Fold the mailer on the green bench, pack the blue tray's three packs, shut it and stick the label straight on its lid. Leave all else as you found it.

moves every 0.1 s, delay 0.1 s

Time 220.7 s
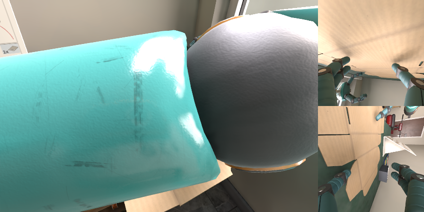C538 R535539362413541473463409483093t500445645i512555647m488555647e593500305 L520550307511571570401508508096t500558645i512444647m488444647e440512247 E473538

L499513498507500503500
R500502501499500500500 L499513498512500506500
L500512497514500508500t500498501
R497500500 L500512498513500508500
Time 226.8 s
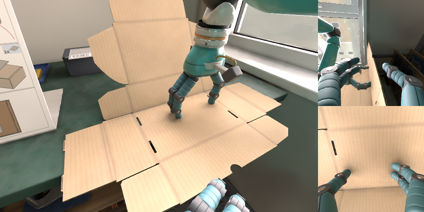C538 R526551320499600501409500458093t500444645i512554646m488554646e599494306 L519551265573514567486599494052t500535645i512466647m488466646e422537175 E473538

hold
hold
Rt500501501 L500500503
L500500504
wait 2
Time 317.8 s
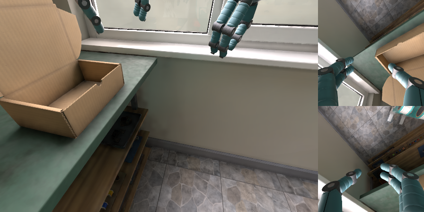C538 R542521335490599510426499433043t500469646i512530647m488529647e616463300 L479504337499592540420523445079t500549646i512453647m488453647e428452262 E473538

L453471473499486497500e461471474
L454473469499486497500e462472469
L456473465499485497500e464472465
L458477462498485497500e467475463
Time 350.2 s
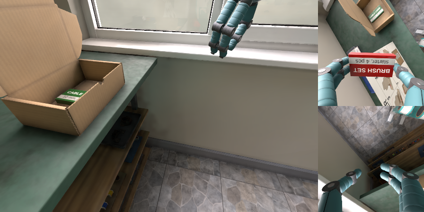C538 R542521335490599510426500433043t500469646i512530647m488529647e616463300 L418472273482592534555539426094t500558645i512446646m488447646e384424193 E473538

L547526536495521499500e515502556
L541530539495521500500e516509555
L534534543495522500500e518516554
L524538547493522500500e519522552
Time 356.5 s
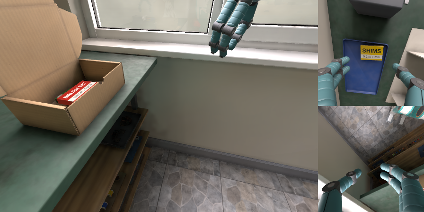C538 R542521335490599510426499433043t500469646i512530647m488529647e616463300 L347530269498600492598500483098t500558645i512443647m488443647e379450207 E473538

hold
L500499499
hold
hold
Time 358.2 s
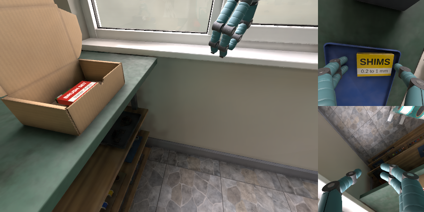C538 R542521335490599510426499433043t500469646i512530647m488529647e616463300 L344549270508600499598492483105t500561646i512439646m488439647e380466212 E473538

L498506500499500501500t500496500i500502501m500503501
L499506500500500502500t500497500i500502501m500503501
L500506499500501502500t500498500i500502501e500496499
L499505499500501502500t500495500i500504500m500504500
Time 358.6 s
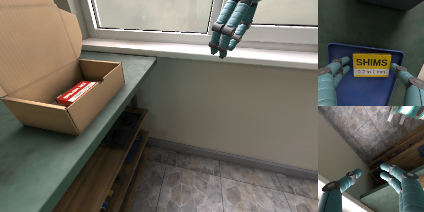C538 R542521335490599510426499433043t500469646i512530647m488529647e616464301 L343549270503600500599497484093t500553646i512444647m488443647e379465212 E473538

L499504499500500502500t500497500i500502500m500502500
Lt500494500i500504500m500504500
Lt500494499i500505500m500505500
Lm500506500
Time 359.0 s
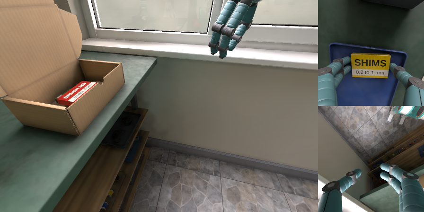C538 R542521335490599510426499433043t500469646i512530647m488529647e616464300 L343550270499600501599501483087t500550646i512446647m488446647e379463211 E473538

Lt500495500i500506500m500506500
Lt500495500i500507500m500507500
hold
Lt500494500i500507501
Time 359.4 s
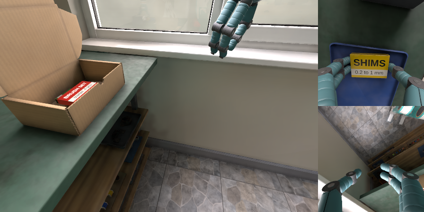C538 R542521335490599510426499433043t500469646i512530647m488529647e616464300 L343550270499600501599501483082t500547646i512448647m488448647e379463211 E473538

Lt500493500m500507501
L502500499i500508500m500507500
L501492499
L500481500
L500464501
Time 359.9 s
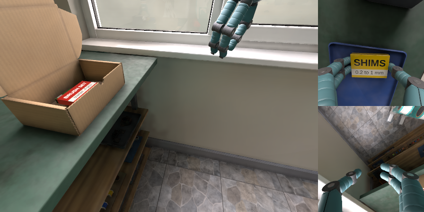C538 R542521335490599510426499433043t500469646i512530647m488529647e616463300 L343549270500600500599500483080t500546646i512449647m488449647e379462210 E473538

L500457500
L500470500
L500490499
hold
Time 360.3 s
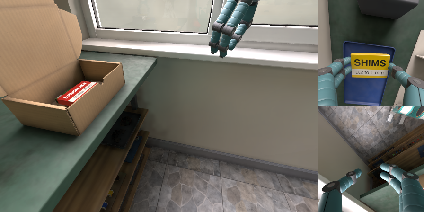C538 R542521335490599510426499433043t500469646i512530647m488529647e616463300 L343534270500600501599500483080t500547646i512450646m488450647e378455207 E473538

hold
L501473500502500504500
L502446500505500508500e499466475
L504433499507500510500e500462469
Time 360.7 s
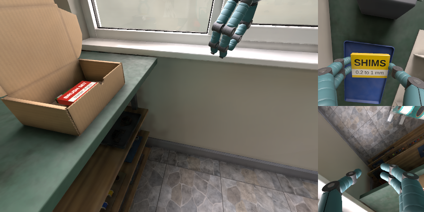C538 R542521335490599510426499433043t500469646i512530647m488529647e617463300 L343530270498600501599502483080t500547646i512450646m488450647e378452205 E473538

L507436498507500509500e502469470
L510438500507500509500e503475472
L515437502508500508500e505476474
L526445503507500506500
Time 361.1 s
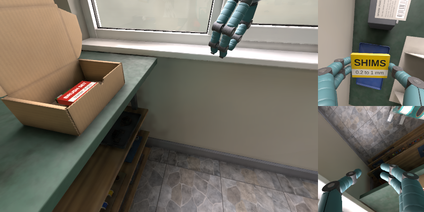C538 R542520335490599510426499433043t500469646i512530647m488529647e617463300 L346502270484598513597518484080t500547646i512450646m488450647e379438192 E473538

L535447505507501505500
L544455507506501505500
L550462509506501505500
L556474512505506504500
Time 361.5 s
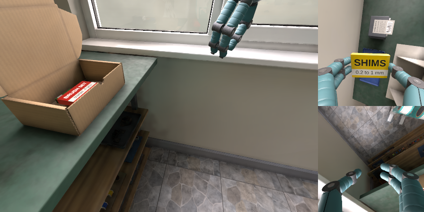C538 R542521335490599510426499433043t500469646i512530647m488529647e616464300 L360479272475594523595529486080t500547646i512450646m488450647e381431184 E473538

L560484513503513503500
L562491514501518503500e505491512
L562494515500521503500e505489517
L562497517499522503500e505490523
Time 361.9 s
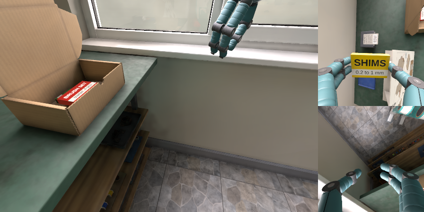C538 R542521335490599510426499433043t500469646i512530647m488529647e616463300 L385470277474591532589535473080t500547646i512450646m488450647e382427186 E473538

L561499517498523503500e506491529
L560503517496525502500e508492533
L559509517494528502500e510493537
L557518516493528503500
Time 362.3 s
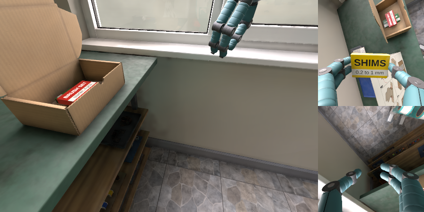C538 R542521335490599510426499433043t500469646i512530647m488529647e616463300 L412470284481591537573538443080t500547646i512450646m488450647e385423198 E473538

L555528514493528503500
L550533517493528503500
L543538521492529503500
L530541530491528502500
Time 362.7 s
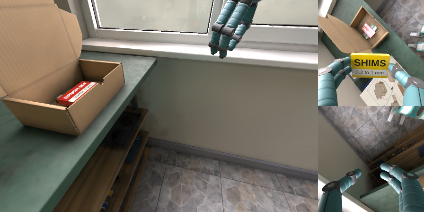C538 R542521335490599510426499433043t500469646i512530647m488529647e616464300 L436481291491594533540533415080t500547646i512450646m488450647e390424217 E473538

L519541538491526502500e519522545
L512542544491522502500e523524545
L510542547492520502500e528529545
L508544548492519502500e532534544
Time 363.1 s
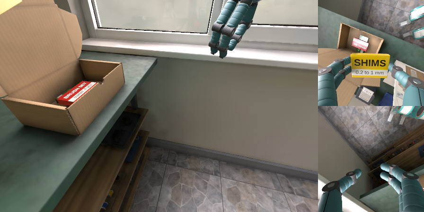C538 R542521335490599510426500433043t500469646i512530647m488529647e616463300 L446499306498598521504521402080t500547646i512450646m488450647e399433237 E473538

L507544547492517502500e538535541
L503546541492512503500e541536537
L499542536493507505500e545534531
L496548526494503505500e540536524
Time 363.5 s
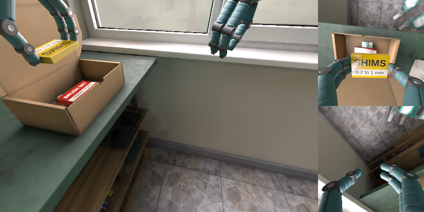C538 R542521335490599510426500433043t500469646i512530647m488529647e616463300 L449518325498600508480508402080t500547646i512450646m488450647e415449255 E473538

L495557514496501504500e530538515
L494550505e517532507
L496528502i500505500m500505500e507517501
L498513500t500496499i500503500m500502500e502507500
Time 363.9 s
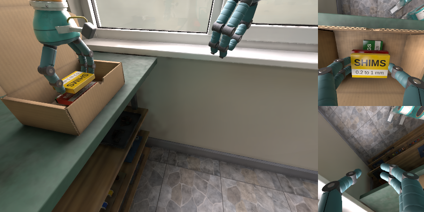C538 R542521335490599510426499433043t500469646i512530647m488529647e616463300 L448539333493600501476500403080t500547646i512450646m488450647e429464262 E473538

Lt500501500i500499500m500499500e500504501
Lt500502500i500499500m500498500
Lt500503500i500497500m500497500
Lt500504500i500496500m500496500
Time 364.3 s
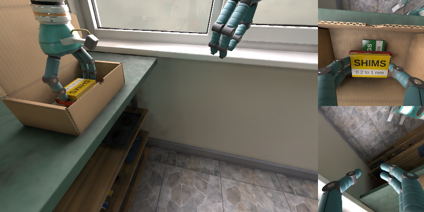C538 R542521335490599510426499433043t500469646i512530647m488529647e616464300 L447543333493600502476500403083t500549646i512448646m488448647e429466262 E473538

Lt500507500i500494500m500495500
Lt500507500
Li500498500m500498500
Lt500503500
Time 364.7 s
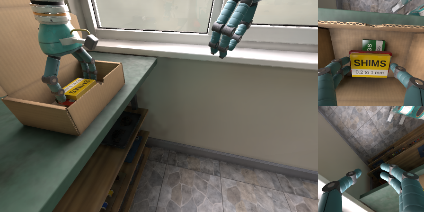C538 R542521335490599510426499433043t500469646i512530647m488529647e616464300 L447543333493600502477500403094t500555646i512443646m488444647e429466262 E473538

hold
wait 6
L501500500
hold
hold
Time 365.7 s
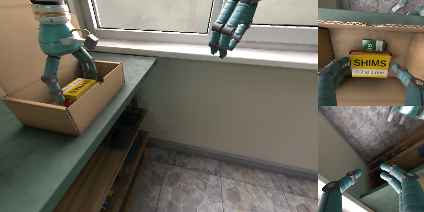C538 R542521335490599510426499433043t500469646i512530647m488529647e616464300 L447543333493600502477500403097t500558646i512443646m488443647e429466262 E473538

R499500501 L500496500t500499500i500501500m500501500
R495498506501497501500 L501477500500502500500t500490500i500510500m500509500
R491497512502493503500 L503458500500505501500t500488500i500513500m500512500
R489496515503491503500 L504458498502515502500i500513500m500512500
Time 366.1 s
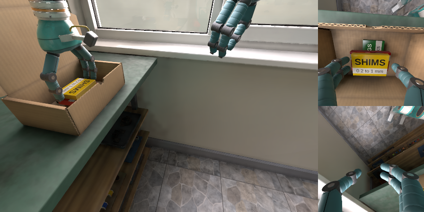C538 R541520336490599510427499432043t500469646i512530647m488529647e616464301 L448539333493600502476500403093t500555646i512445646m488445647e428464262 E473538

R489497515502491503500 L504469495504524503500t500494500i500512500m500512500e484475493
R489496515502492503500 L502477493505528503500i500512500m500512500e481477490
R488496516503492503500 L502479491505529503500t500496500i500512500m500512500e480480489
R488496516503492503500 L503482488504529503500t500494499i500510500m500510500e479484487
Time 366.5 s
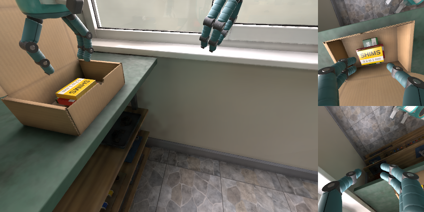C538 R536519342483598511436498423043t500469646i512530647m488529647e613466303 L449524331491599510448504415068t500545646i512461646m488460647e422453259 E473538

R489497515503492503500 L502484486504529503500t500492500i500505500m500505500e478486486
R489495515503492503500 L502485484505529503500t500488500i500503500m500504500e477486484
R489496515502491503500 L501487482505529504500t500497500i500503500m500503500
R489496515502491503500 L501490479505529504500t500490498i500510498m500510498
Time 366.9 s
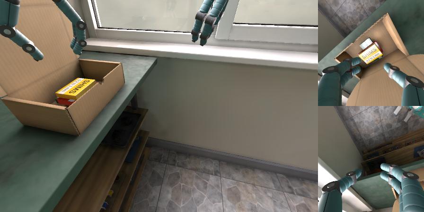C538 R531517349477597513446498416043t500469646i512530647m488529647e609468306 L450517326492597521416505446051t500537646i512469646m488469647e412446253 E473538

R488496515503492503500 L500493477505529503500t500498500i500501500m500502500
R488496515503492503500 L500496474504529503500t500489498i500506499m500506499
R490497514503493503500 L500497475504527503500t500500501i500496501m500496501
R494498509502496502500 L500498484503517502500
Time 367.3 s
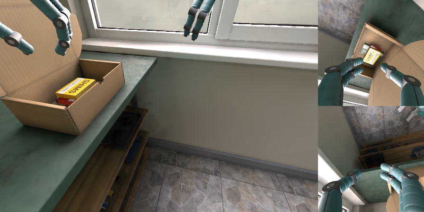C538 R526515356471595512458499409043t500469646i512530647m488529647e605470309 L451513316498595531401502486038t500530645i512474646m488474646e402443244 E473538

hold
R500500501
hold
hold
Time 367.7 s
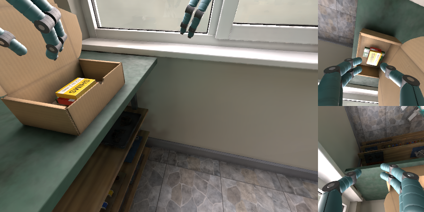C538 R525515358469594513461500408043t500469646i512530647m488529647e603471309 L451513312501594534400500502042t500530646i512471646m488471647e398442240 E473538

B500498503
B500494509
B500490516
B500485523
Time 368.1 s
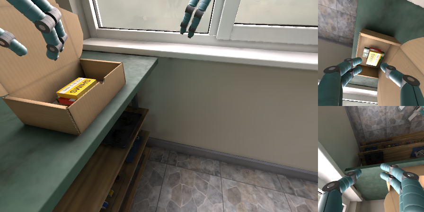C538 R525515358469594513461500408043t500469646i512530647m488529647e604471310 L451513312501594534400500501042t500530646i512471647m488471647e399442240 E473538

B500481529
B499477535
B499473540
B500470545
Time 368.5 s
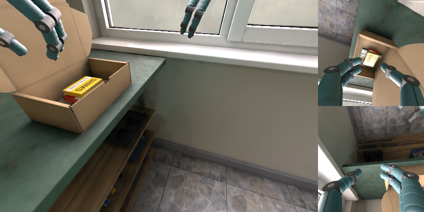C538 R525515358469594513461500408043t500469646i512530647m488529647e603471309 L451513312501594534400500501042t500530646i512471647m488471647e399442240 E473538

B501468549
B501466552
B500464555
B500463557
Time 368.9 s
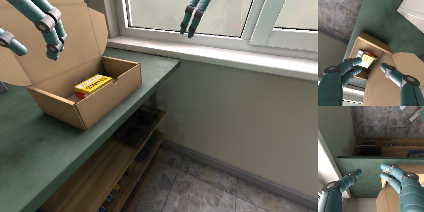C538 R525515358469594513461500408043t500469646i512530647m488529647e603471309 L451513312501594534400500501042t500530646i512471647m488471647e398442240 E473538

B500462558
R500500500 B501462559
B501462559
B501462557
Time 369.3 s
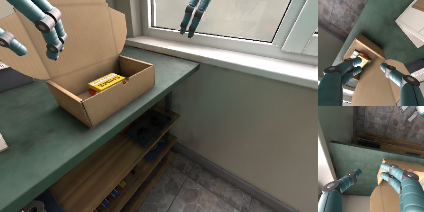C538 R525515358469594513461500408043t500469646i512530647m488529647e603471310 L451513312501594534400500501042t500530646i512471647m488471647e398442240 E473538

B500464555
B500466552
B500468548
B500471544
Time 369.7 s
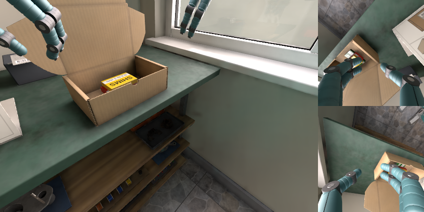C538 R525515358469594513461500408043t500469646i512530647m488529647e603471309 L451513312501594534400500501042t500530646i512471647m488471647e398442240 E473538

B500474540
B500478535
B500482529
B500486522
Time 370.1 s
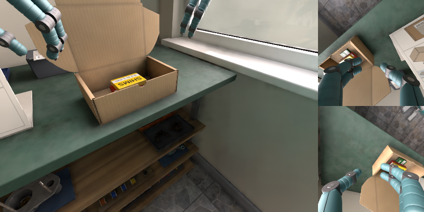C538 R525515358469594513461500408043t500469646i512530647m488529647e603471309 L451513312501594534400500501042t500530646i512471647m488471647e398442240 E473538

B500490515
B499494509
hold
hold
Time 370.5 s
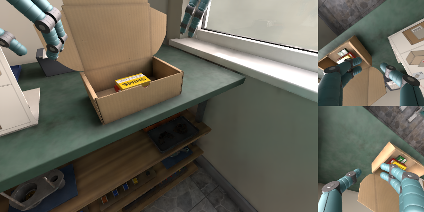C538 R525515358469594513461500408043t500469646i512530647m488529647e603471309 L451513312501594534400500501042t500530646i512471647m488471647e398442240 E473538

hold
hold
hold
hold
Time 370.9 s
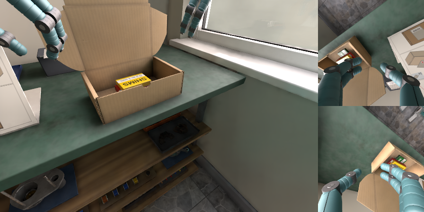C538 R525515358469594513461500408043t500469646i512530647m488529647e603471309 L451513312501594534400500501042t500530646i512471647m488471647e398442240 E473538

hold
R486498516 L490499519
R473497532499500499500 L480498538499500499500
R466497539 L475499546
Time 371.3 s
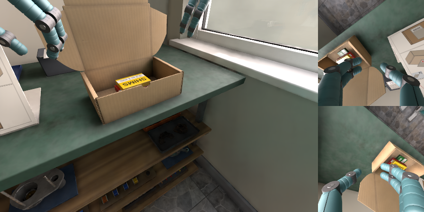C538 R523514360469594513461500408043t500469646i512530647m488529647e600472311 L449512315500594534400500501042t500530646i512471647m488471647e399443241 E473538

R465497534 L479498545
R463497510500502499500 L503497538500499500500
R462498487500505500500t500503500i500497500m500498500 L526498529500496500500t500499500m500501500e534501527
R473500482501510500500t500505499m500496499 L529499518501489501500t500495499i500503499m500504499
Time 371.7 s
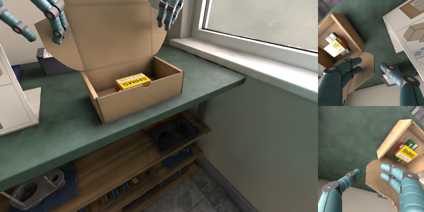C538 R508513372470595511460498408043t500469646i512530647m488529647e580473318 L443512333502595532400502501042t500531646i512471647m488471647e407448249 E473538

R487499488501516500500t500511497i500493499m500491498 L517499508501484501500t500490497i500507498m500508498
R495500491500518499500t500517495i500488497m500487496 L509500501499481501500t500483495i500513497m500513497
R496500492499519499500m500489497 L507499500498481500500t500477491i500518495m500518495
R497500493498519499500i500492498m500491498 L508500499498481500500i500514496
